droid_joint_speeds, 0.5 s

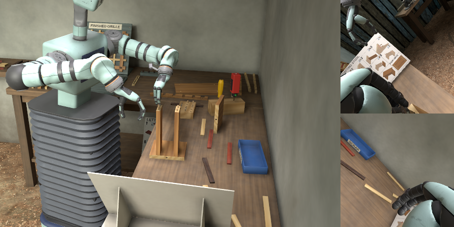R joints 65 95 -44 100 116 -73 31, 523 -392 322, 0 0 -100, 97 26 0, 45, tips 13 10 104, 18 68 106, 4 68 105. L joints 82 23 -48 84 104 -82 14, 494 -109 265, 1 -8 -100, -17 98 -8, 0, tips 12 -33 104, 17 -44 105, 4 -46 105. Torso joints 240. Base. Camera 1132 -1480 893, -36 84 -41, 92 40 2

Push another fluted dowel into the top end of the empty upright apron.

[0.00, 0.00, 0.00, 0.00, 0.00, 0.00, 0.00, 0.45, 0.000, 0.000, 0.000, 0.000, 0.000, 0.000, 0.000, 0.000, 0.000, -0.01, -0.01, -0.01, -0.01, -0.02, 0.01, -0.02, 1.00, 0.000, 0.000, 0.000, 0.000, 0.000, 0.000, 0.000, 0.000, 0.000, 0.000, 0.000, 0.000, 0.000]
